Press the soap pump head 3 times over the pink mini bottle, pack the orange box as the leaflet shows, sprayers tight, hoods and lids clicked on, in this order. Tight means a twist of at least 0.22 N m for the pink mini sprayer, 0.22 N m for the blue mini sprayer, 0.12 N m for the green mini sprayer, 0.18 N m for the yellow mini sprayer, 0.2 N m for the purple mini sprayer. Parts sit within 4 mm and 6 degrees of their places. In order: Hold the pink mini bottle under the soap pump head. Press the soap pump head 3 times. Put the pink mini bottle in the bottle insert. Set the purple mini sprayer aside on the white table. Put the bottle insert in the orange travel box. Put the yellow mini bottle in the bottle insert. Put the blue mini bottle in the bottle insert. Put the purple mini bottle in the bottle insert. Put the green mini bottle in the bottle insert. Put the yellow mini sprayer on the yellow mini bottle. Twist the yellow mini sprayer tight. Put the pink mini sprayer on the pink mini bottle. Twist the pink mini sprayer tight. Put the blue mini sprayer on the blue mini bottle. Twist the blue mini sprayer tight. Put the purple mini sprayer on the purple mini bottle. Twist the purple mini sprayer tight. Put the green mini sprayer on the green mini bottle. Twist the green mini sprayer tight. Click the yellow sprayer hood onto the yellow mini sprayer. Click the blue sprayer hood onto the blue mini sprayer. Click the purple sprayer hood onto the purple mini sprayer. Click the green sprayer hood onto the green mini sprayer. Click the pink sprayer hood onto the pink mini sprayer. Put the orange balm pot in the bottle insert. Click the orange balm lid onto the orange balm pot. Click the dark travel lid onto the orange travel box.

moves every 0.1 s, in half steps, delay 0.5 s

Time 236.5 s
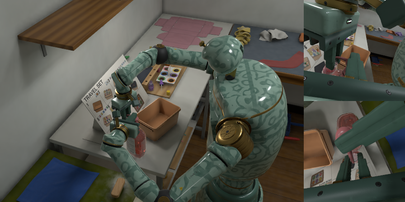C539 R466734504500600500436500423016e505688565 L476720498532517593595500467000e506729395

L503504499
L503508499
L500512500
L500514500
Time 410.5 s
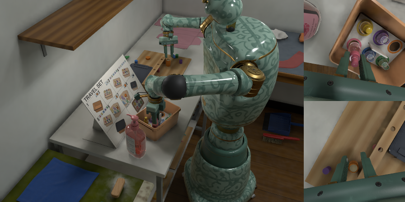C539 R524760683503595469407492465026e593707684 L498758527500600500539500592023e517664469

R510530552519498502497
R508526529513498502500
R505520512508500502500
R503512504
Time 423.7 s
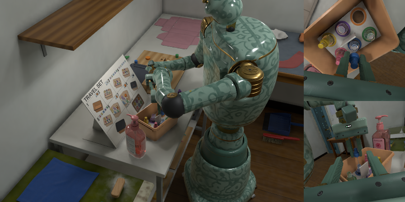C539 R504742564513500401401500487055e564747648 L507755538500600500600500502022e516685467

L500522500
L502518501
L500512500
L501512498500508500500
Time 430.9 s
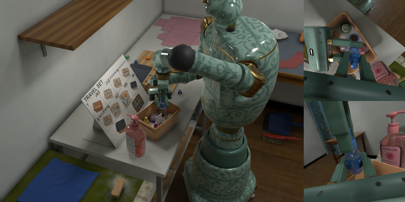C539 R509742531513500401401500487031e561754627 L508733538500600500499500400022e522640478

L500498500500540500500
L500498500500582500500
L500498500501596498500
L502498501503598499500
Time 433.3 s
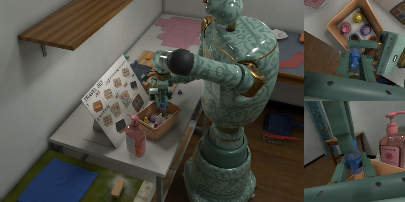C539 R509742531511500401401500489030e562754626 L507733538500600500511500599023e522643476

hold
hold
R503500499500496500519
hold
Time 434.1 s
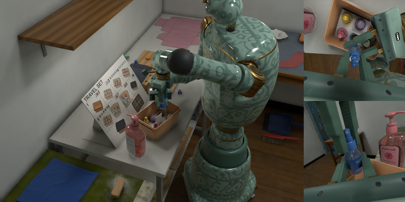C539 R509742532511500401401500489029e562754627 L507733538500600500552500585023e521643476

R498498517
R496498531
R496498545e507496528
R494500557e508494535
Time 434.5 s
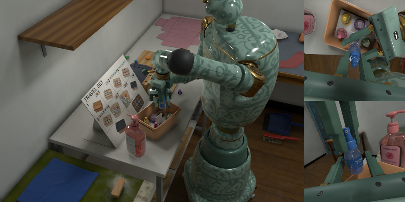C539 R509742531513500401401500487048e561754627 L507733538500600500554499584023e521643476

R492500563e504490542
R492498558e502488541 L500504500
R493498550e501488534 L500512500
R496500536 L502526501
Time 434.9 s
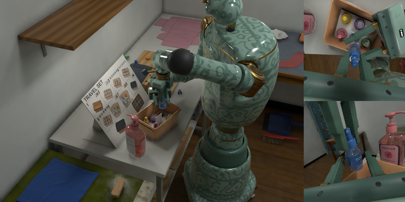C539 R508742535513500401401500487048e561753630 L507733538500600500554499584023e521643476

R498500521 L502536501
R500500509 L501546498
L503552499
L502554501
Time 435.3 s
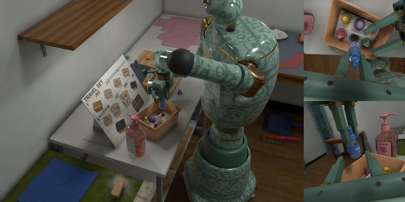C539 R507742550513500401401500487048e563751640 L507734538500600500554500584023e521644476

L500554500
L500548500
L502540501
L502530501
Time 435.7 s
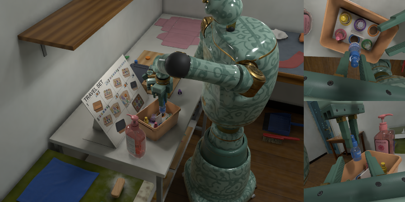C539 R506742554513500401401500487048e563750642 L507741538501600500554500584023e519648477

L500518500
hold
hold
hold
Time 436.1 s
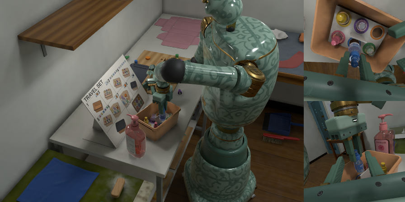C539 R506742554513500401401500487048e563750642 L507754538501600500554500584023e515657480

hold
R499496511
R498494523 L502500501
R497492538500500504500 L503504499
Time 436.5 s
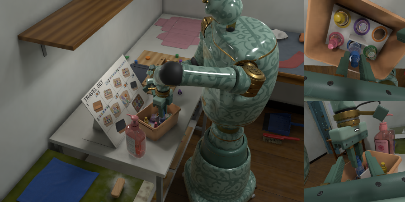C539 R506742554513500401401500487048e563750642 L507757538500600500554500584023e515659481

R495492547504498511500 L503508499
R496494549508498524500e496484531 L504514497498500499500
R497496547512496539500e498486528 L504520497
R500502538518492553500e494488522 L504526497501500498500e496514509
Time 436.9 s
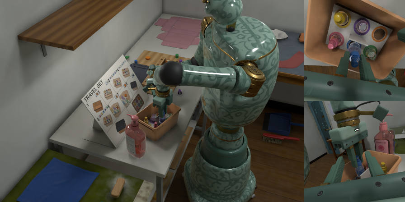C539 R506742555513500401401500487048e563749644 L507757538500600500554500584023e515658481

R502506528522490564497e491488518 L503530499e496518509
R502506523524486570500e489488514 L503528499500500500500
R502508523524482570497e486488515 L503526499
R504508524525476568500e482488514 L500518500
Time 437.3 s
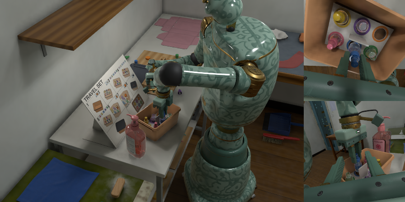C539 R505740564513504401401491486048e563747649 L508759538501600500554500584023e514660481

R503506526526472566500e480488513 L500512500
R501506525525468563500e478486514
R503508526526466561495e477484515 L500502500500500500515
R503506526527462560500e475482515 L500500500500500500506
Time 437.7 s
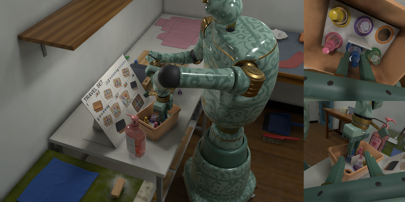C539 R505741571513526404416451475045e562744654 L508766537502600500554499584023e513663483

R503506526526458557500e472482513
R502506528527454553500e469480514 L503492499
R502504528527450549496e467478513 L501484498
R502504528528448547500e467476513 L500472500
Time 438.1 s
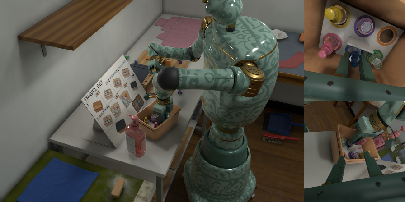C539 R505743577513550415456425450044e558741656 L508769538501600500554500584023e513666484

R502504528527446544497e468476511 L500464500
R501504530529444541500e465474512 L500458500
R501502530529442536500e464472509 L500460500
R503502530530438530500e463470508 L502470501
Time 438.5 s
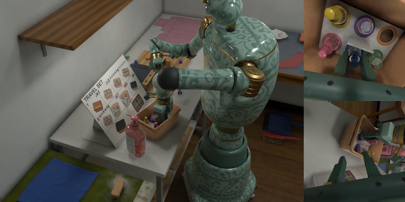C539 R506745583510572431509430429039e552738660 L508768537501600500554500584029e513665484

R503502530531436528496e463468508 L500480500500500500503
R501502530531436524500e459462511 L500488496500496500500
R501500530531436519497e457452515 L503490490500492500503
R500500527529442514500e461446517 L502486481500486500500
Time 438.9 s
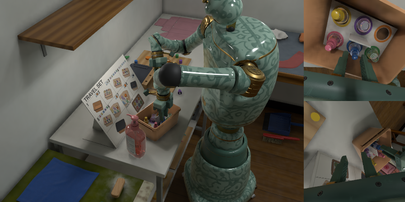C539 R506746590507589455564462434032e544731663 L508760537501600500554500584029e514659481

R502500523526450510495e467450513 L503480475498480499503
R503498517519464507500e477466507 L502476468498474499500
R502498510512478503500e485480504 L502474463500470500504
R500500504504490502500e492488503 L503472462500468500500
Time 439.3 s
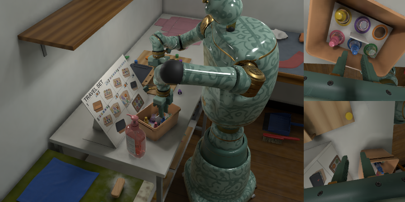C539 R506746596504597476592487462028e537726664 L508756537501600500553499585032e515657480

L503472462498468499503
R500498500500500500500 L502472463497468501500
L502472463497470501500
L503476466498474499500
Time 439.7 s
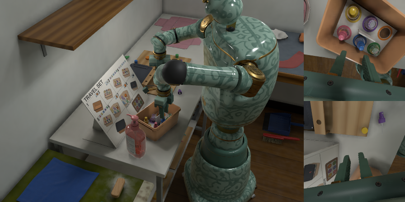C539 R506746601501600496600499498020e530716667 L508752532502600500540500592038e517653475

L502480472500476500500
L501486480500482500500
L502490487500490500500
L501494494
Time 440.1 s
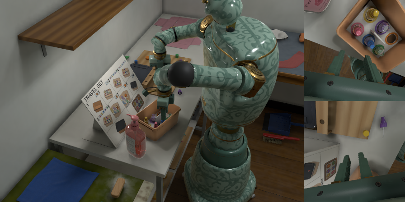C539 R506746601500600498600500503020e529714667 L509745522501600500514500599045e523648464

hold
hold
hold
B499498501
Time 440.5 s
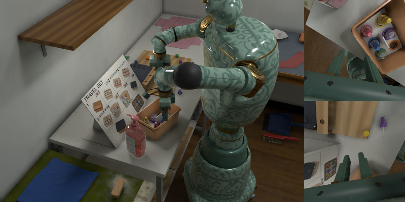C539 R506746601500600498600500502020e529714667 L509741517501600500498500600045e527646459

B496492501
B492484500
B488477500
B485470500
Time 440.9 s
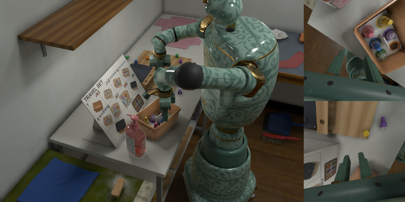C539 R506746601500600498600500502020e529714667 L509741516501600500497500600045e527646459

B482465500
B480462500
B479461500
B479461501
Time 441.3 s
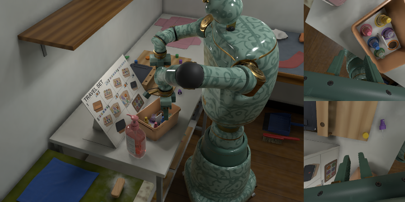C539 R507746604500600498600500503020e530714671 L510741520502600500497500600045e528646462

B481463501
B483466500
B486472500
B489480500
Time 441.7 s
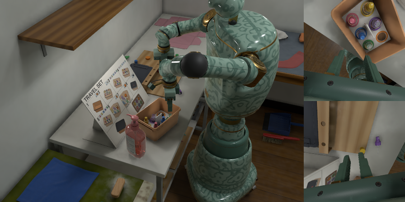C539 R513746620500600498600500503020e536714686 L516741536501600500497500600045e534646478

B493488500
hold
hold
R503504490
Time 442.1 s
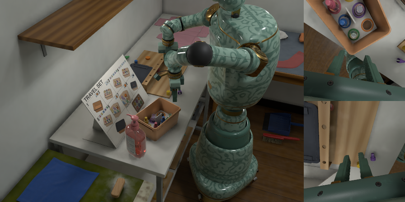C539 R519746638500600498600500503020e542714703 L522741553501600500497500600045e540646495

R509510482
R517522470
R522530455
R526538442e483530458
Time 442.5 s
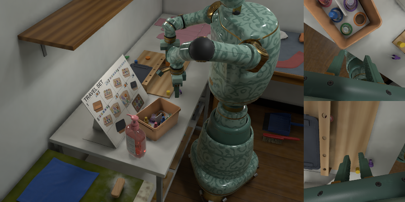C539 R521746644500600498600500503020e544714710 L525741559501600500497500600045e543646501

R530544434e482534449
R532546433e490542442
R533546432e497546438
R531546431e504548437
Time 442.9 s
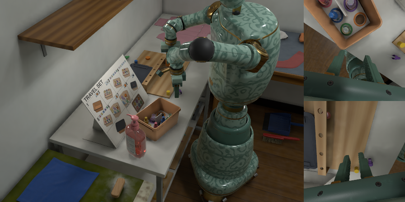C539 R523750639500600498600500503020e542718705 L524741559501600500497500600045e543646501

R531544433e508548437
R530540439e513542442
R525534448e516536452
R518524464
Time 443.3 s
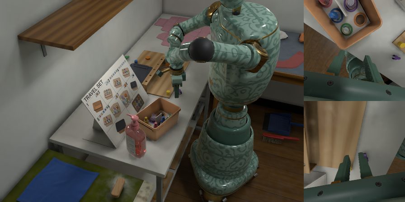C539 R530760624500600499600500503020e539727692 L524741559501600500497500600045e542646501

R511514478
R505506489
hold
hold
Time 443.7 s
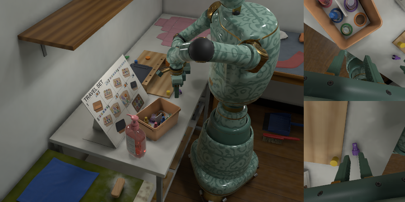C539 R535768612500600499600500503020e540734682 L524741559501600500497500600045e542646501

hold
hold
hold
R501500503
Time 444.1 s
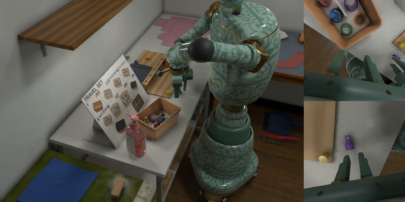C539 R538772606500600499600500503020e542737676 L524741559501600500497500600045e542646501

R503500504
hold
hold
hold
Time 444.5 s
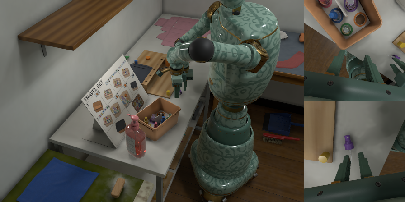C539 R538772606500600498600500503020e542738676 L524741559501600500497500600045e542646501

R496500498498504499500
R492502498496506500500
R490510497493506501500
R490518497493506501500
